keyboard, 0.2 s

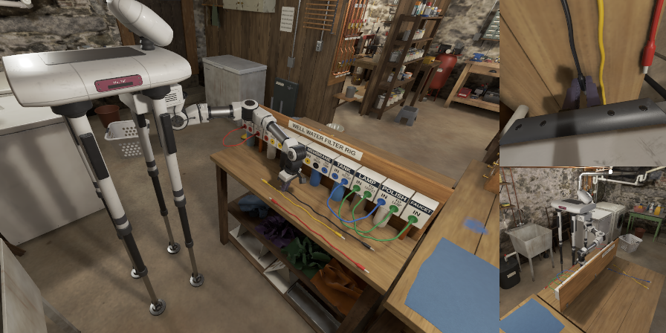R 202 752 860, -10 99 11, -74 0 -67, 13. Base. Camera 1625, 2 59 81, 100 -4 0

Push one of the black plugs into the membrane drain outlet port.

> x13
